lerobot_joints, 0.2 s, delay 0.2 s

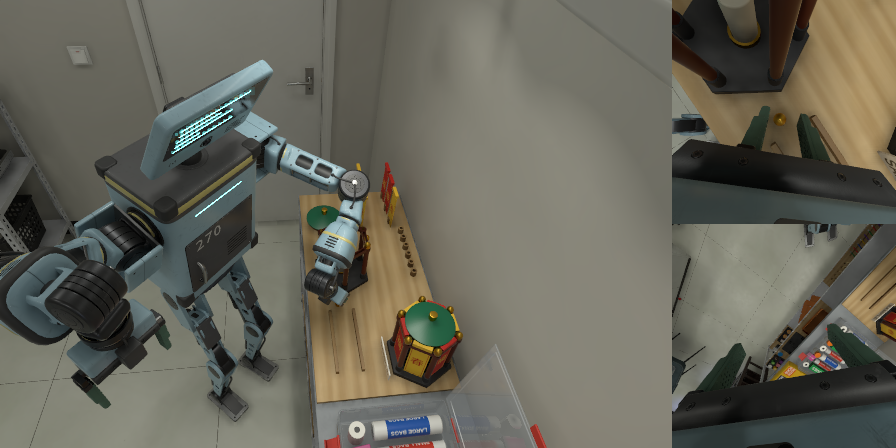R joints 165 52 -132 75 -58 115 -165, 378 -453 593, 0 0 -100, 0 100 0, 110. L joints 89 19 -116 97 71 -92 -10, 393 176 72, 4 50 -86, 100 -8 0, 38. Torso joints 516. Base. Camera 801 -552 1273, -36 60 -72, 83 55 4
{"right_j1.pos": 164.8, "right_j2.pos": 51.8, "right_j3.pos": -131.7, "right_j4.pos": 74.7, "right_j5.pos": -58.3, "right_j6.pos": 115.2, "right_j7.pos": -164.7, "right_grip.pos": 100, "left_j1.pos": 89.3, "left_j2.pos": 19.2, "left_j3.pos": -116.2, "left_j4.pos": 97.4, "left_j5.pos": 71.3, "left_j6.pos": -92.4, "left_j7.pos": -10.2, "left_grip.pos": 34, "t1.pos": 516.5, "forward.pos": 0.0, "left.pos": 0.0, "turn_left.pos": 0.0}

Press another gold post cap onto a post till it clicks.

{"right_j1.pos": 164.8, "right_j2.pos": 51.8, "right_j3.pos": -131.7, "right_j4.pos": 74.7, "right_j5.pos": -58.3, "right_j6.pos": 115.2, "right_j7.pos": -164.7, "right_grip.pos": 100, "left_j1.pos": 87.9, "left_j2.pos": 19.0, "left_j3.pos": -116.8, "left_j4.pos": 96.3, "left_j5.pos": 70.1, "left_j6.pos": -91.4, "left_j7.pos": -10.3, "left_grip.pos": 34, "t1.pos": 516.4, "forward.pos": 0.0, "left.pos": -0.1, "turn_left.pos": 0.0}
